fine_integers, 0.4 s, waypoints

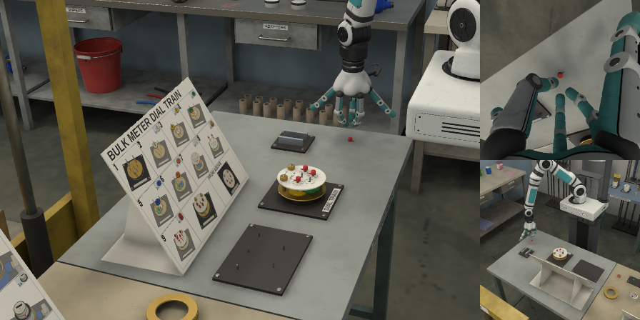R 391 -261 66, 0 0 -100, -13 99 0, 19, tips 0 -17 146, 110 -36 132, 11 14 147, -10 15 147, -112 -36 130. Base. Camera -23 1389 852, 37 -80 -47, -92 -40 -4
39132,-26113,6648,2005,-31334,55,1929,0,-1727,14646,10988,-3561,13191,1069,1405,14667,-1024,1482,14666,-11174,-3604,13030,0,0,0

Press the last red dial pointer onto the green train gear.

39092,-26037,6184,1764,-31341,25,1836,0,-1745,14654,11288,-3646,12935,1067,1392,14669,-1051,1503,14572,-11308,-3695,12898,31,-31,0
